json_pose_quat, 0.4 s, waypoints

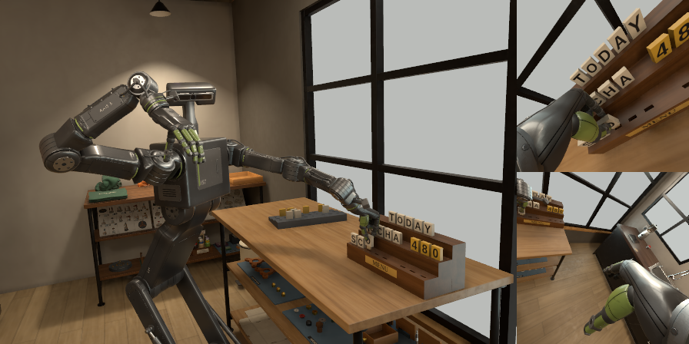R 304 -388 465, 0 0 -100, 100 0 0, 96, tips 15 -12 123, 21 106 124, 4 106 125, -13 107 122, -28 104 102. L 664 166 113, -3 10 -99, -62 -78 -6, 0, tips 15 -36 124, 16 -58 125, 7 -45 63, -10 -42 56, -22 -42 51. Base. Camera 956 -1159 566, -48 86 -15, 88 48 -6
{"right": {"position": [0.304, -0.388, 0.465], "rotation": [0.001, -0.707, -0.707, 0.000], "gripper": 0.096, "thumb": [0.015, -0.012, 0.123], "index": [0.021, 0.106, 0.124], "middle": [0.004, 0.106, 0.125], "ring": [-0.013, 0.107, 0.122], "little": [-0.028, 0.104, 0.102]}, "left": {"position": [0.664, 0.166, 0.113], "rotation": [0.043, -0.944, 0.326, 0.029], "gripper": 0.000, "thumb": [0.015, -0.036, 0.124], "index": [0.016, -0.058, 0.125], "middle": [0.007, -0.045, 0.063], "ring": [-0.010, -0.042, 0.056], "little": [-0.022, -0.042, 0.051]}, "base": [0.000, 0.000, 0.000]}

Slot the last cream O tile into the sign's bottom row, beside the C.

{"right": {"position": [0.304, -0.389, 0.465], "rotation": [0.000, -0.707, -0.707, 0.000]}, "left": {"position": [0.662, 0.164, 0.105], "rotation": [0.054, -0.943, 0.329, 0.018], "thumb": [0.016, -0.050, 0.120], "index": [0.018, -0.044, 0.120], "ring": [-0.011, -0.042, 0.056], "little": [-0.021, -0.041, 0.052]}}
